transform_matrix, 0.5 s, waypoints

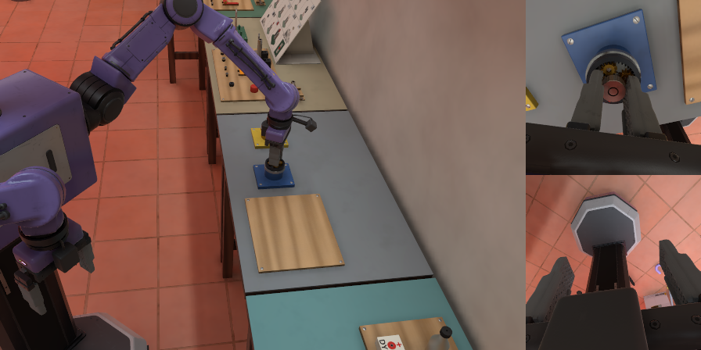R 342 -106 244, 0 0 -100, 0 -100 0, 94. L 357 607 67, 0 1 -100, 24 -97 -1, 24. Camera 863 -379 956, -36 66 -65, 84 53 7
right matrix: 1.000 0.000 0.000 0.342 0.000 -1.000 0.000 -0.106 0.000 0.000 -1.000 0.244; gripper: 0.094
left matrix: 0.971 0.240 -0.002 0.357 0.240 -0.971 0.007 0.607 0.000 -0.008 -1.000 0.067; gripper: 0.024

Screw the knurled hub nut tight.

right matrix: 1.000 -0.001 0.000 0.343 -0.001 -1.000 0.000 -0.106 0.000 0.000 -1.000 0.244
left matrix: 0.967 0.256 -0.002 0.358 0.256 -0.967 0.007 0.606 0.000 -0.007 -1.000 0.067; gripper: 0.039
